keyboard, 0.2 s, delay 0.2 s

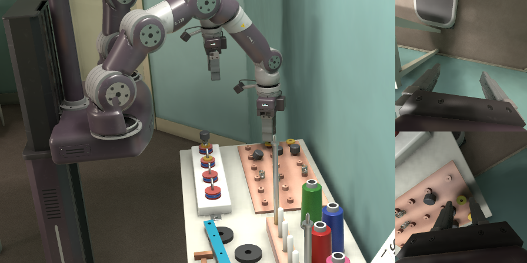R 151 742 1611, -1 100 -1, 28 1 96, 39. L 6 655 1944, 0 100 0, -8 0 100, 94. Base. Camera 776, -3 41 91, 100 7 0

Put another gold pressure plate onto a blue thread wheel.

R> f9 w1
